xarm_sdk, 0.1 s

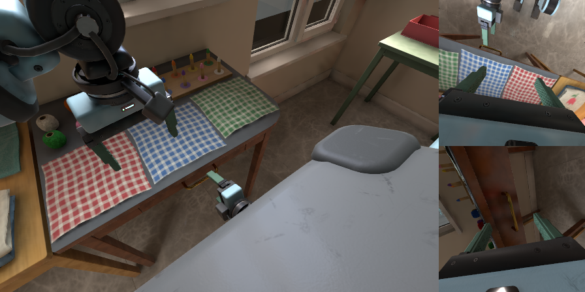R 398 -178 709, 87 0 -49, -49 1 -87, 89. L 435 -54 977, 0 0 -100, -9 100 0, 103. Base. Head -35 53. Camera 190 -43 1253, 49 -34 -80, -58 -82 0
right.set_servo_cartesian([398.0, -177.7, 708.6, -119.5, 0.7, -90.4])
right.set_gripper_position(689)
left.set_servo_cartesian([435.1, -53.7, 977.5, -180.0, 0.0, -175.0])
left.set_gripper_position(796)
base.move(0.0, 0.0, 0.0)
head.move(-35.3, 53.4)

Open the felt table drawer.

right.set_servo_cartesian([403.8, -178.1, 705.6, -119.5, 0.7, -90.4])
right.set_gripper_position(596)
left.set_servo_cartesian([447.1, -31.5, 971.5, -180.0, 0.0, -167.5])
left.set_gripper_position(765)
base.move(0.0, 0.2, 0.0)
